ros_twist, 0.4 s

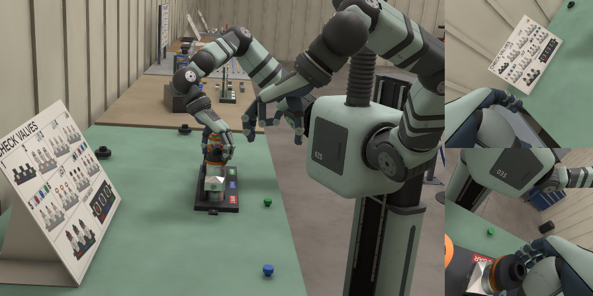R 409 -95 141, 1 -1 -100, -59 81 -1, 57, tips 13 4 104, 17 74 106, 4 74 105, -11 74 102. L 504 347 315, -1 0 -100, -82 57 1, 66, tips 13 0 105, 20 -79 106, 5 -78 106, -8 -34 55. Base. Camera 942 1082 547, -40 -87 -29, -91 41 5

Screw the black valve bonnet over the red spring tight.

right_twist: {linear: {x: 0.004, y: -0.003, z: 0.003}, angular: {x: 0.01, y: 0.00, z: 1.92}}
right_gripper: {position: 0.058}
right_thumb: {thumb_x: 0.000, thumb_y: 0.000, thumb_z: 0.000}
right_index: {index_x: 0.000, index_y: 0.000, index_z: 0.000}
right_middle: {middle_x: 0.000, middle_y: 0.000, middle_z: 0.000}
right_ring: {ring_x: 0.000, ring_y: 0.000, ring_z: 0.000}
left_twist: {linear: {x: 0.000, y: 0.002, z: 0.000}, angular: {x: 0.00, y: 0.00, z: 0.00}}
left_gripper: {position: 0.066}
left_thumb: {thumb_x: 0.000, thumb_y: 0.000, thumb_z: 0.000}
left_index: {index_x: 0.000, index_y: 0.000, index_z: 0.000}
left_middle: {middle_x: 0.000, middle_y: 0.000, middle_z: 0.000}
left_ring: {ring_x: 0.000, ring_y: 0.000, ring_z: 0.000}
cmd_vel: {linear: {x: 0.000, y: 0.000}, angular: {z: 0.000}}
